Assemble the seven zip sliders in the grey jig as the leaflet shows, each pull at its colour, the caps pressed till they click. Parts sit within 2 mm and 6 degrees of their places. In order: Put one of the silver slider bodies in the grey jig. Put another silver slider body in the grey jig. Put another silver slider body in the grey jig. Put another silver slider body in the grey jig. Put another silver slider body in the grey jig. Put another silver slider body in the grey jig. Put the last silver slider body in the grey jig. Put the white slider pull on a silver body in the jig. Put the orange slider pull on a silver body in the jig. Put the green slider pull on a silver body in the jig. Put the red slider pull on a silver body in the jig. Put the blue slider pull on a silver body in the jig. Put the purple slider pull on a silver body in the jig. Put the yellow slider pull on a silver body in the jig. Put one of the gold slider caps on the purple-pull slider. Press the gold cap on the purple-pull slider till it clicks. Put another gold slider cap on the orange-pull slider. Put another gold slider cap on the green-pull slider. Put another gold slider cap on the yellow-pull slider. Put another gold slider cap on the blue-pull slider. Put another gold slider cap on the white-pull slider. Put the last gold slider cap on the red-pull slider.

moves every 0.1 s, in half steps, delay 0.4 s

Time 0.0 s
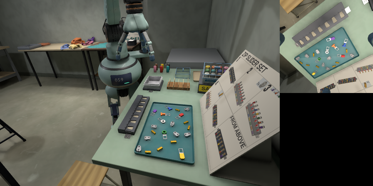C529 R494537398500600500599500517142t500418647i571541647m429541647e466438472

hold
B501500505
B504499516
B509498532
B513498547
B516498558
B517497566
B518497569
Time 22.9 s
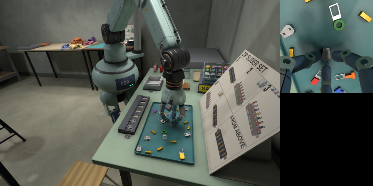C529 R525599368500600499438500578022t500481647i516510647m483510646e496474422

R500520496
R499518497t500505500i495497500m504498500
R498512499
Rt500505500i495497500m504498500
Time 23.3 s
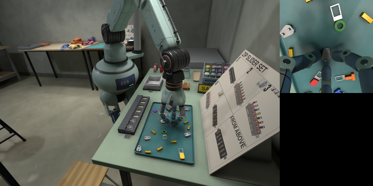C529 R525600368500600499435500576022t500481647i516510647m483510646e496474422

R500502500t500501499i499499499m501499499
Rt500504497i495496496m505497497
Rt500505497i494496496m506497497
hold
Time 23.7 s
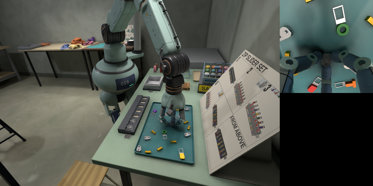C529 R525603367500600499434500575017t500484647i514508647m485509647e497477420

R501498498m505497498
R500496500500498500500
R500488500500494500500
R497480501500488500500
R492476502500472500500
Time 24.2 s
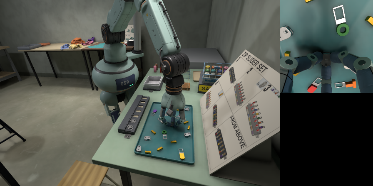C529 R525603367500600499434500575015t500485646i513508646m486508646e497477420

R486476506502452501500
R482480508502434501500
R476484510500418500500
R474486511500406500500
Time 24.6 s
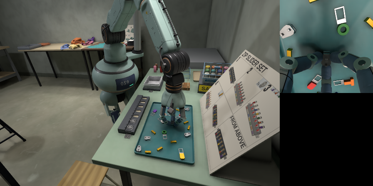C529 R525601367500600499430501572015t500485646i513508646m486508646e496475421

R472488510502396501500
R469494511502390501500
R469496511500390500500
R470498514500390500500
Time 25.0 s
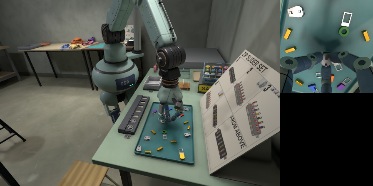C529 R522597369500600499408500539015t500485646i513508646m486508646e493471423

R470498514502390501500
R468498513502388501500
R469500511502390501500
R471500512500390500500
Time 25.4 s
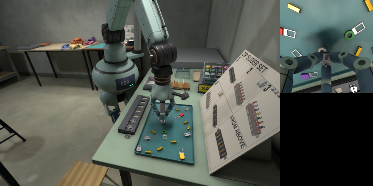C529 R515595371500600499407500462015t500485646i513508646m486508646e490467424

R471500512500392500500
R468500513502390501500
R468500513502388501500
R469500511500390500500
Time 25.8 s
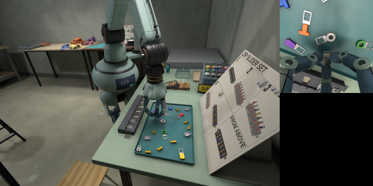C529 R508594374500600500476500403015t500485646i513508646m486508646e487464425

R469500511500390500500
R468500513502388501500
R468502513502390501500
R471504512500394500500
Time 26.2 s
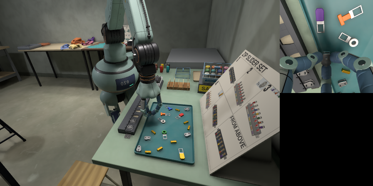C529 R501594377500600500556500417015t500485646i513508646m486508646e484462426

R474504511500402500500i495496498
R476504510499414502500
R480506508499426502500
R483508507500438500500
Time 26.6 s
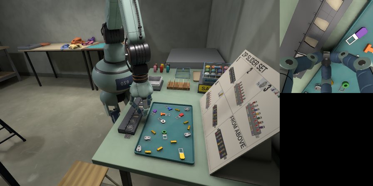C529 R494595380500600500599500485015t500485646i513508646m486508646e481460426

R486510506502452501500
R491514504500472500500
R497516501500488500500
R500510500500496500500
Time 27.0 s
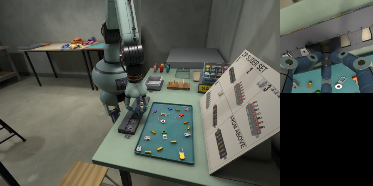C529 R489596382500600499587501549015t500485646i513508647m487508646e478459427

hold
hold
R499502502500496500500
R499504502500492500500
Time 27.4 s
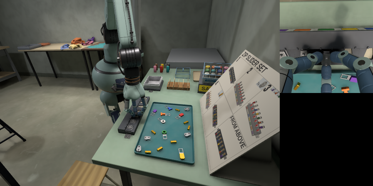C529 R487599382500600500573500568015t500485646i513508647m487508646e478460425

hold
R500502500t500503499i496497498m503497498
Rt500501499i499499499m501499499
Rt500499500i501501500m499501500
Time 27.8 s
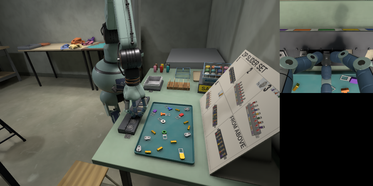C529 R487599383500600500572500570015t500485646i513508647m487508646e478461425

Rt500497500i503502500m498502500
Ri502501500
hold
Ri501501500
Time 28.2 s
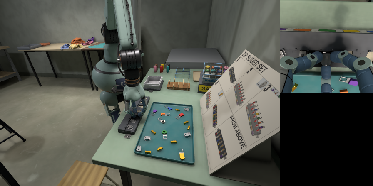C529 R487600383500600500570500571015t500484646i513508647m486508646e478461424

hold
hold
R500490500i501500500
R504480502m499500500
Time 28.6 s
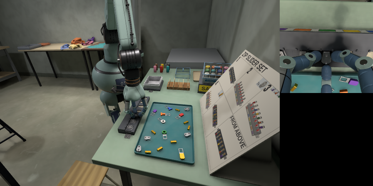C529 R487600383500600500570500571021t500481646i516509647m484509646e478461424

R520476504500496500500
R542476506500492500500
R567484511500490500500
R586492514500488500500
R602496516500484500500
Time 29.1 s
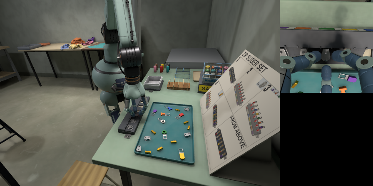C529 R488597383500600500570500571021t500481646i516510647m484509646e478459426

R615498518500484500500
R617500519500484500500
R606502518501486498500
R594504516501490498500
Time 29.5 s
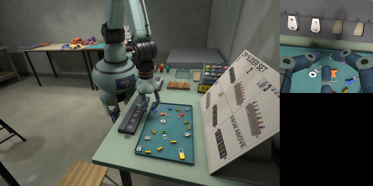C529 R503594385499600499564501577022t500481646i517510647m483509646e484458430

R578506515501492498500
R567508511499492497500
R554512509499494497500
R537516506
